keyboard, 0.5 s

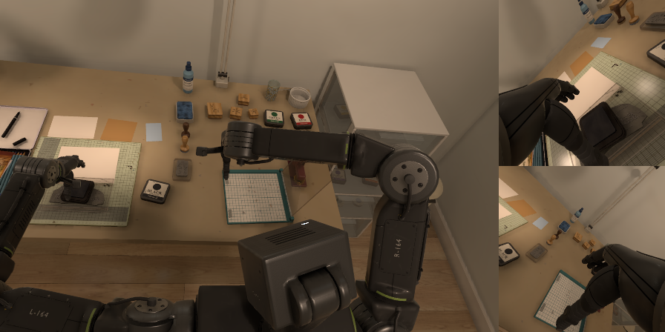R 52 670 550, 0 100 0, -6 0 100, 81, tips 13 -10 103, 18 89 104, 3 90 105, -11 90 102, -24 88 86. L -356 883 588, 2 100 2, -3 2 -100, 81, tips 12 15 100, 18 -95 101, 3 -96 102, -11 -98 98, -24 -94 81. Camera 979, 13 77 62, 99 -16 0

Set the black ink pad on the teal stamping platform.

L> f4 w2
